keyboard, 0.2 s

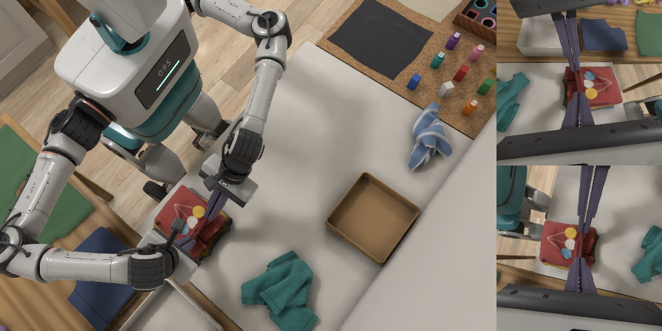R -245 968 161, 5 94 34, 78 17 -60, 3. L -191 967 235, -43 84 -34, -79 -17 59, 3. Base. Camera 1065, -9 93 35, 100 10 0

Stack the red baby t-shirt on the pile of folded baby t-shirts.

R> d3 f5 s2 x1 L> d2 f5 s2 x3
